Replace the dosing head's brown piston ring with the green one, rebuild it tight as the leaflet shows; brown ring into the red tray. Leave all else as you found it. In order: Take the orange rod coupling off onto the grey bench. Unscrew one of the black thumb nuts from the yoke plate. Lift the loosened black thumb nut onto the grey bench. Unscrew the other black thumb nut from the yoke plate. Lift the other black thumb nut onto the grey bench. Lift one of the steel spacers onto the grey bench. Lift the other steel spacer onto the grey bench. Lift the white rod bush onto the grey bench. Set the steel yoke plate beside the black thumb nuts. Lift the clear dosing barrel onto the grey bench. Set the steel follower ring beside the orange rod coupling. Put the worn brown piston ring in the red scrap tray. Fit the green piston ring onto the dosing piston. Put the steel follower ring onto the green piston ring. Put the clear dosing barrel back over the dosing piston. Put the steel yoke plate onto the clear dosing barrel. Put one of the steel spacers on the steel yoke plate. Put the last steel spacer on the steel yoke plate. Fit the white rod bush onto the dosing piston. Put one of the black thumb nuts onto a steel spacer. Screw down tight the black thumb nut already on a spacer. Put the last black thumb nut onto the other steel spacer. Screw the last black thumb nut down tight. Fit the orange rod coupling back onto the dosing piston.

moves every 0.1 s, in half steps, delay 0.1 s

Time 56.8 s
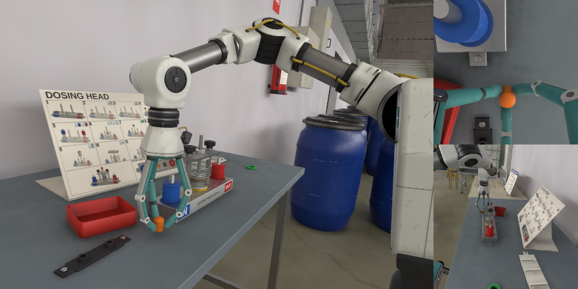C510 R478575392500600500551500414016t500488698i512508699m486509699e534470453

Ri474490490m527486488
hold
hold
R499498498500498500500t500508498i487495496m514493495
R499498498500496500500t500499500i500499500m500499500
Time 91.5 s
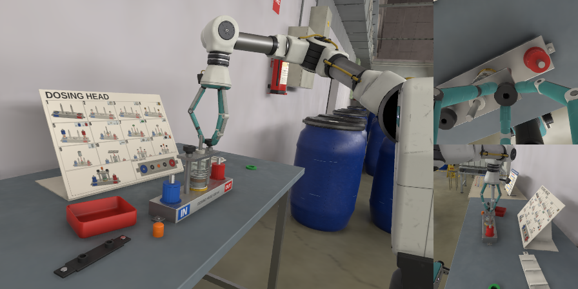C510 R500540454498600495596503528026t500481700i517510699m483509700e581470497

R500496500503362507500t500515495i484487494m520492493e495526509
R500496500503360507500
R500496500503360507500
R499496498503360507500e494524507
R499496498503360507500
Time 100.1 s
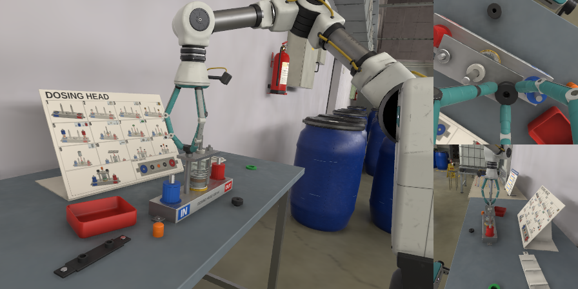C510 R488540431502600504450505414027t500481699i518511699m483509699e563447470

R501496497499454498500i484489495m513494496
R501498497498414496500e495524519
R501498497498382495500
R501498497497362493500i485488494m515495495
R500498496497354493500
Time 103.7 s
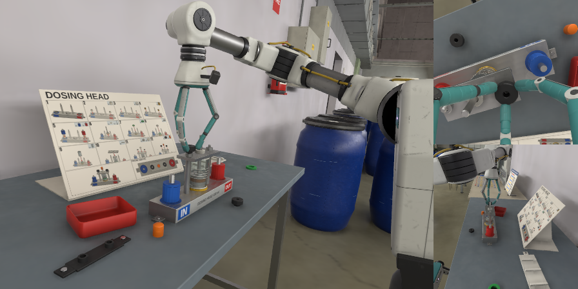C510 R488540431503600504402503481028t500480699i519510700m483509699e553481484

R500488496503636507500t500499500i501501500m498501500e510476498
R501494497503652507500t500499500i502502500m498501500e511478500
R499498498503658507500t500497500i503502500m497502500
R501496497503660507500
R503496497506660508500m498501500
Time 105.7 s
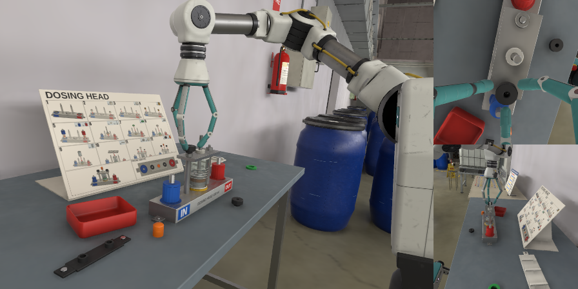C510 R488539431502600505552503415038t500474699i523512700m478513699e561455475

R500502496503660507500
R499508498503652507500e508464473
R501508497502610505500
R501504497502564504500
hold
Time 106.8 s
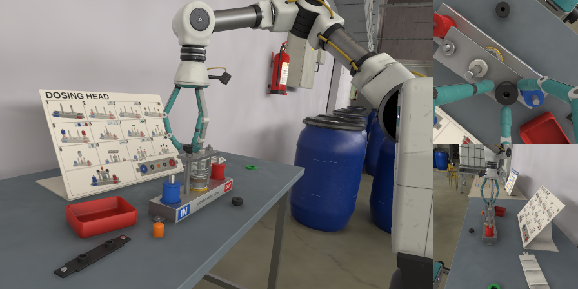C510 R488540431502600504462505408034t500476699i520511699m480512699e563448470

R501498497500496500500t500504500i500501500m504498500
R501498497502494499500t500504500
R501498497502486499500t500499500i501500500m499500500
R500498496499450498500t500503499i492494498m506497498
R500498496498406495500t500509497i485491496m513493496
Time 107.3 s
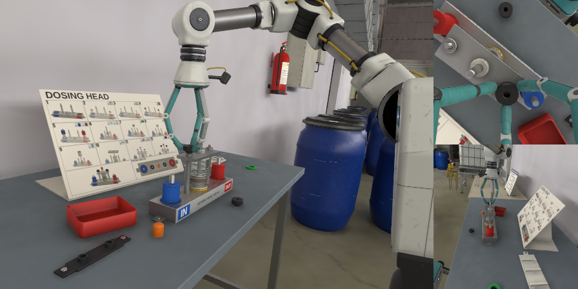C510 R488540431502600505467505406031t500479699i520512700m482510699e562448470

R501498497497372493500t500514496i481489494m518490494
R501498497497356493500t500509497i489493496m512494496
R501498497497352493500i489492496m513495496e491542528
R501498497497350493500m513496496
R501498497497350493500t500507498
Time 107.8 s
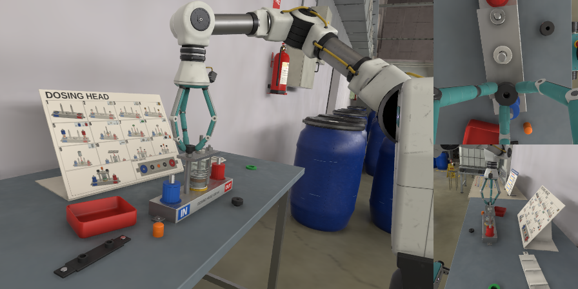C510 R488540431503600504551503414027t500481698i517511699m482508699e560455475

R501498497497350493500e490540522
R502498499497350493500
R502498499497348493500
R502498499497348493500t500508498i489490496m515495496e494532516
R502498499497348493500
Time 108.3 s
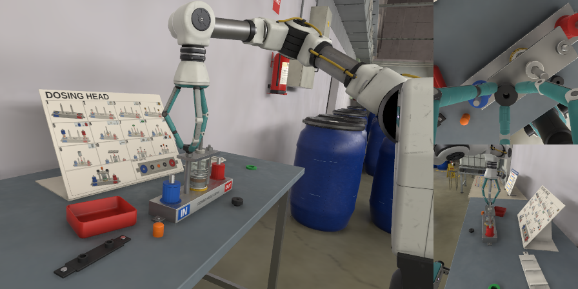C510 R488540431503600505599497511027t500481698i517511699m482509699e558464480

R502498499497350493500t500509497i488489495m517494494
R501498497497350493500t500511497i487489494m520493493
R500498500497350493500t500512497i486489494e492532512
R499498498497348493500
R500498500497348493500
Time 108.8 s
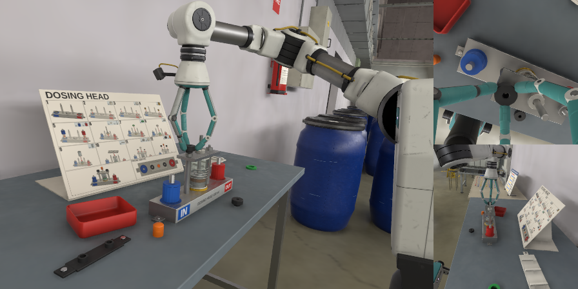C510 R488540431503600505540495591026t500481698i517510699m482509699e557470482

R499498498497348493500e493528510
R500498500497350493500
R499498498497350493500
R499498498497350493500
R499498498497348493500e494522507
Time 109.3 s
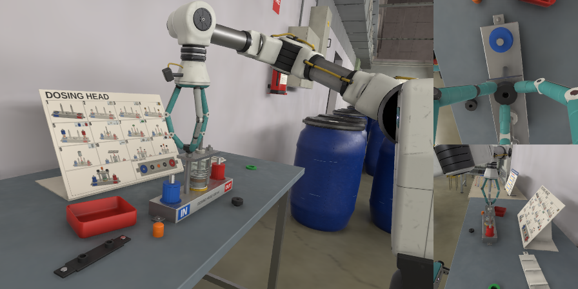C510 R488540431503600505442498581026t500480699i517510699m483509699e555475483

R499498498497348493500
R499498498497348493500
R499500498497350493500
R499498498497358493500
R501498497498396496500
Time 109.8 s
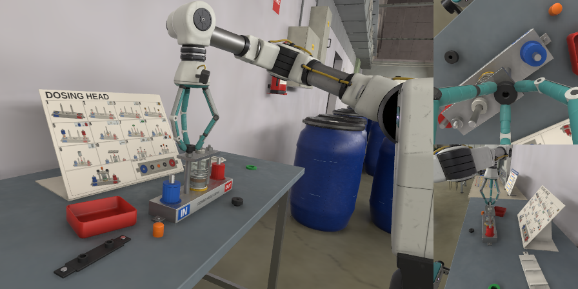C510 R488540431503600504400502501026t500480699i518509699m484509699e554479484

R501498497499440498500i483491494m516492494
Rt499510497i486492495m514493495
Rt499508498i489494496m511495496
R501500497502498499500
hold
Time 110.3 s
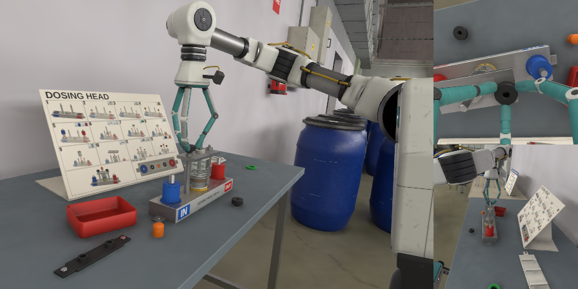C510 R488540431502600504406503466027t500480699i518510699m483509699e553481485

Ri489493497
R499498498t500504499i494496499m506497498
R499496498500502500500t500499500i500500501m501500500
R499494498501530502500i501500500m499500500e504490500
R501490497502578504500t500499500i501501500m499501500
R501490497504622505500t500498500i501501499m498501500
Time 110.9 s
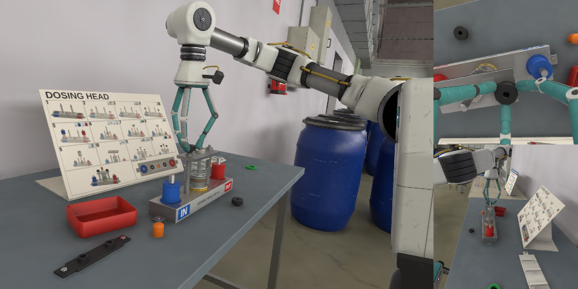C510 R488540431503600504405504468030t500479699i520511700m482510699e553481484

R502490495503648507500t500498500i501502499m497502500
R500494496505658507500t500498500e507476495
R500496496504662509500t500498500i501501500m498502500
R501496497504662509500i501500501m498501500
R501498497504662509500i501500501e512474497
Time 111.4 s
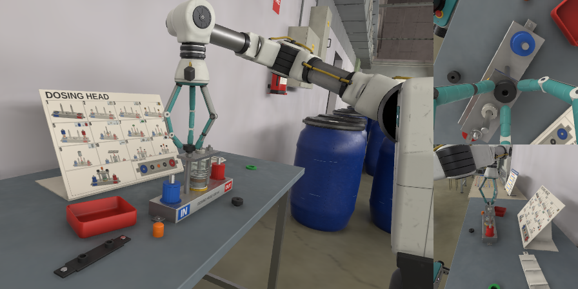C510 R488539431503600505419500558036t500476699i521513699m479512699e554476483

R501500497503662507500t500499500m499501500
R501498497503662507500
R500496496503662507500e510472493
R501496497505662507500
R501498497506662508500
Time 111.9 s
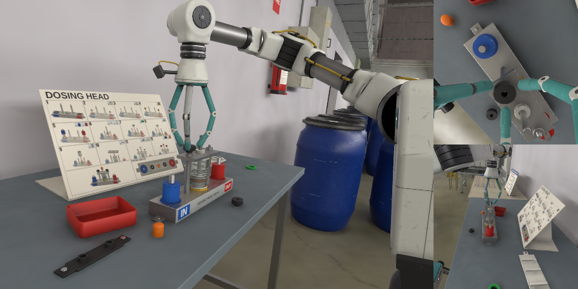C510 R488539431503600504517495598039t500474699i522513700m478513699e556471482

R501500497506662508500e509470490
R501498497504662509500
R503498497503662507500
R501498497503662507500e511466486
R500498496503662507500
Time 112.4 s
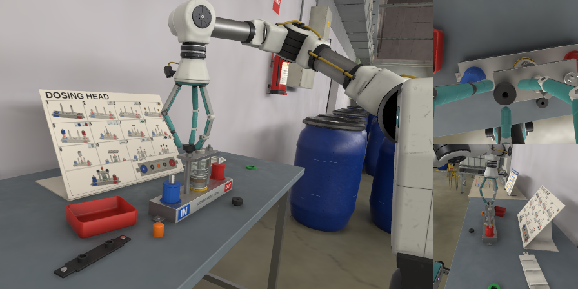C510 R488539431502600504598497517039t500474699i522513700m478513699e559463479

R498498496506662508500
R500496496506662508500
R501498497505664507500e511462480
R501498497503664507500
R501500497503662507500
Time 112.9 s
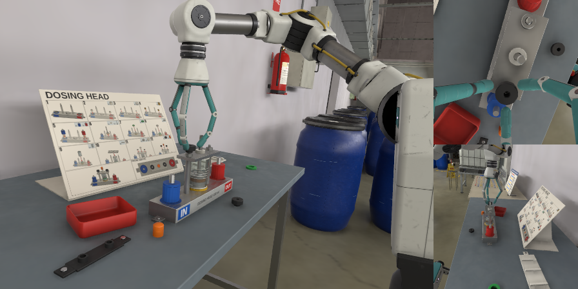C510 R488539431502600505567502426039t500474699i522512700m478513699e560456476

R503506497504662509500
R501508497503636507500e509468476
R501506497502588504500
R501502497501542502500
hold
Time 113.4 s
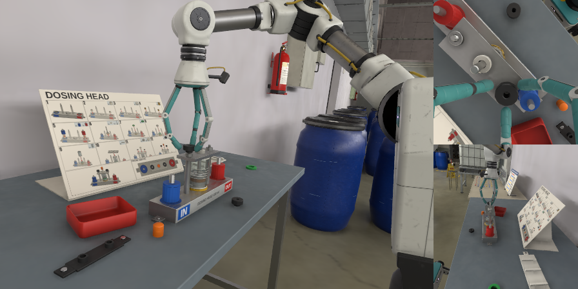C510 R488540431502600504471505404039t500474699i522512700m478513699e562449471

hold
hold
Rt500502500i497499500m502499500
R501498497500498500500t500504500i495498500m504498500
hold
R501498497500496500500t500504500i496497500m504498500
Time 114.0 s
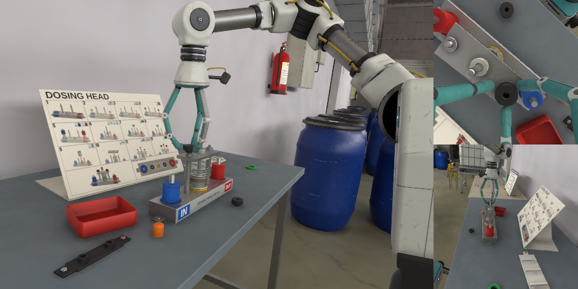C510 R488540431502600504468505405033t500477699i519511700m480512699e562448471

R501498497502494499500t500504501i500499500m504498501
R499498498502486499500m504497500
R499498498499450498500t500502499i494497498m504497498
R501498497498408495500t500506497i487492496m510494496
R501498497497374493500t500509496i485491495m512494495
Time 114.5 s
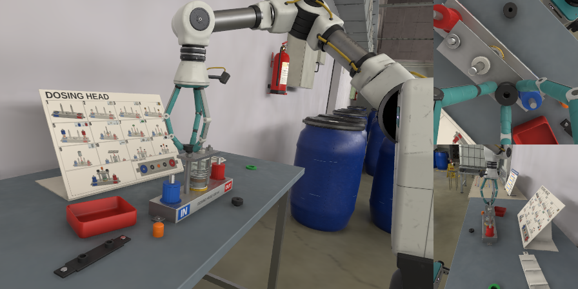C510 R488540431502600505483505402029t500480700i518512700m482509699e562450472

R501496497497358493500i487490495m513496496
R501496497498352495500t500507498i489490496e490540526
R501496497495350493500m513497496
R501496497497350493500i489489495
R501498497497350493500m514497496e491536519
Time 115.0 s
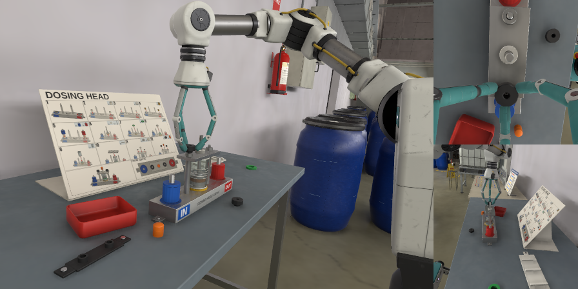C510 R488540431502600505564502423027t500481699i517511700m482509699e560457476

R502496499497350493500
R502496499497350493500t500508498i487488495m516496496
R502496499497350493500t500510497i485488494m517495495
R502498499497352493500t500511496i484487493m519494493e491534515
R500498500498352495500
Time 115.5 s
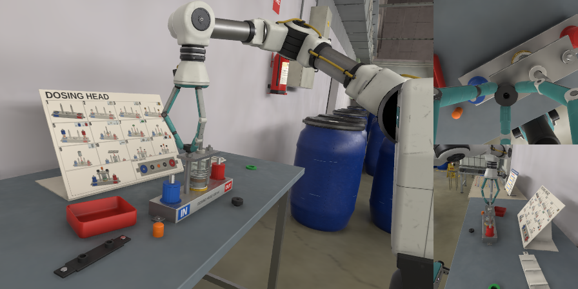C510 R488540431503600505596496526026t500481698i517510699m482510699e558465480

R500496500497350493500m520494493
R500496500497350493500t500511497e491530510
R500496500497350493500
R500496500497350493500
R499496498497350493500
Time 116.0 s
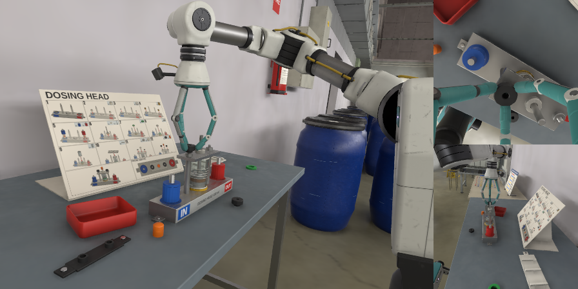C510 R488540431503600505537495593026t500481698i517510699m483509699e556470482

R499498498497350493500e492528508
R499498498497350493500i484489494m518495494
R499498498497352493500
R499498498497350493500e493522505
R499498498497350493500
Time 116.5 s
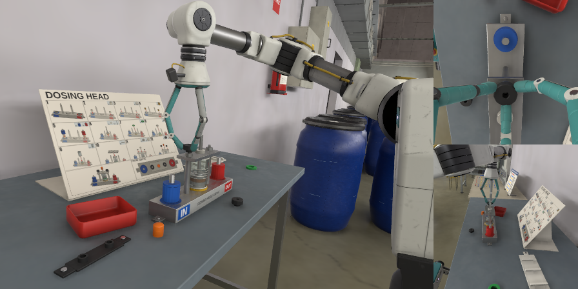C510 R488540431503600505439498579026t500480698i517509699m484510699e555476483

R499498498497350493500
R501498497497350493500i483490494m516494494
R501498497497358493500e492520501
R501498497498396495500
hold
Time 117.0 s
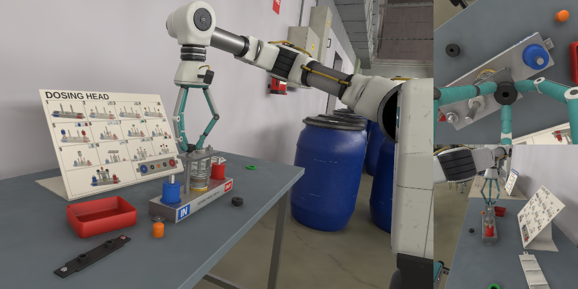C510 R488540431502600504401503489026t500480698i518509699m485510699e554480484

hold
Rm516493494
hold
hold
R501496497t500506498i491495497m508496497
R501494497503510501500t500500501i500500501m500500501
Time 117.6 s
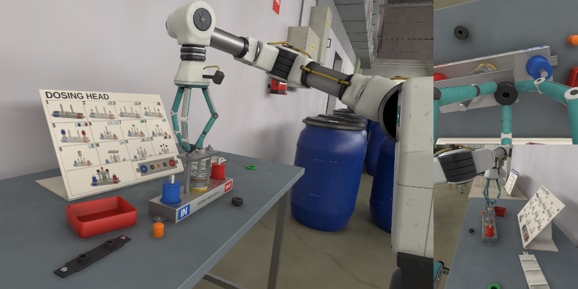C510 R488540431503600504407504465026t500480698i518509699m485510699e553481484

R501492497503552503500t500499500i501500500m499501500
R501490497504600505500t500498500i501500500m499501500
R501490497503636507500t500498499i501501499m498501499e506480499
R501492497503652507500t500498500i501502500m498501500e509476496
R501496497503658507500m498501500e509474496
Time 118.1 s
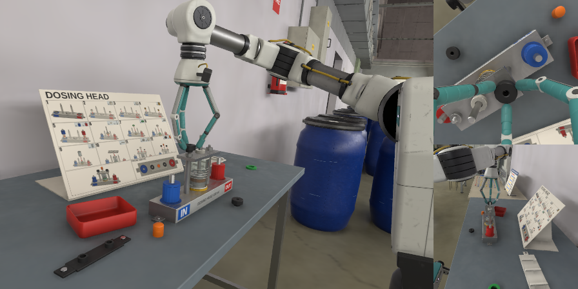C510 R488539431502600505401502516032t500477698i520510699m482512699e554479484

R500498496503660507500i502502500m497501500
R500498496503662507500t500499500m497501500
R500498496504662509500t500498501
R501498497504660509500e512474497
R501498497506660508500m499500500
